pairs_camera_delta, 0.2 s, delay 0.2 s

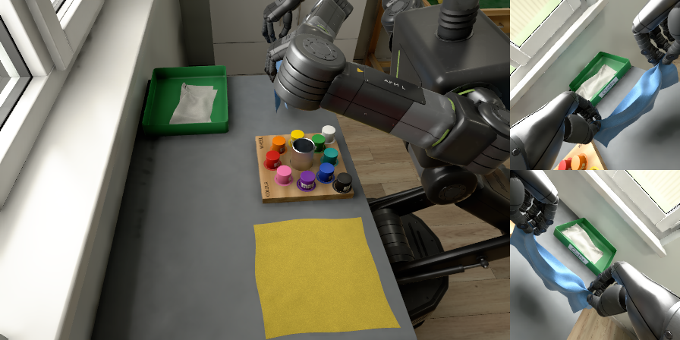R 67 -393 1088, 0 67 74, -97 18 -16, 0, tips 17 40 123, 23 54 126, 4 55 126, -13 48 122, -28 49 109. L 73 -253 961, 0 67 74, 98 13 -12, 0, tips 17 -48 121, 22 -61 126, 4 -56 125, -12 -53 122, -27 -55 109. Base. Camera 687, 0 -67 -74

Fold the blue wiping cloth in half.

R: position x=-48 y=-15 z=-23 rotation rx=+0.2 ry=-0.2 rz=-0.2 thumb thumb_x=+2 thumb_y=+30 thumb_z=-15 index index_x=-3 index_y=-19 index_z=-9 middle middle_x=+1 middle_y=-9 middle_z=-5 ring ring_x=+0 ring_y=-1 ring_z=-1 little little_x=+0 little_y=+0 little_z=+0 | L: position x=-48 y=-14 z=-24 rotation rx=-0.1 ry=-0.7 rz=-0.1 thumb thumb_x=+3 thumb_y=-22 thumb_z=-12 index index_x=-2 index_y=+19 index_z=-7 middle middle_x=+1 middle_y=+8 middle_z=-4 ring ring_x=+0 ring_y=+0 ring_z=+0 little little_x=+0 little_y=+0 little_z=+0 | base forward=+0 left=+0 turn_left=+0.0
